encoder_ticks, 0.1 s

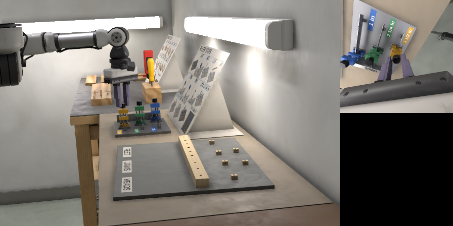R joints -101 94 86 113 85 92 43, 561 320 101, 0 1 -100, -82 -58 0, 22. Torso joints 621. Base. Camera 511 -1314 404, 12 97 -21, 99 -14 -5
893,3118,3029,3337,3017,3097,2533,22,621,0,0,2048

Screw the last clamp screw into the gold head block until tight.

892,3131,3037,3334,3005,3083,2198,22,621,0,0,2048
